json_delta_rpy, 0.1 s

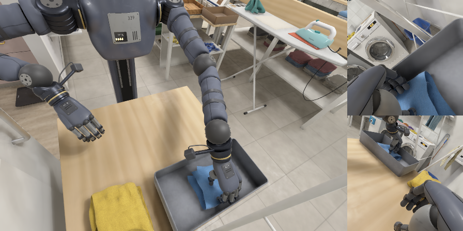R 445 -214 902, 12 24 -96, 91 37 21, 31, tips 15 24 124, 21 69 125, 4 70 125, -13 70 122, -28 72 109. L 783 90 832, 7 0 -100, -100 0 -7, 36, tips 15 -21 124, 21 -73 126, 4 -73 125, -13 -73 122, -27 -75 109. Base. Camera 814 -160 1389, -52 36 -77, 44 89 12

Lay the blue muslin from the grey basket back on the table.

{"left": {"position": {"x": 0.0, "y": 0.0, "z": -1.9}}}
